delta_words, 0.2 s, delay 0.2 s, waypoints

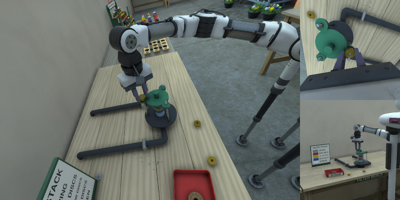R -101 356 383, -1 100 0, -83 0 -55, 28. Base. Camera 534, -13 70 70, 98 19 0

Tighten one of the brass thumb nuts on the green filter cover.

R left 1 near 1 tipnear 1 cw 48 close 28 B500500500
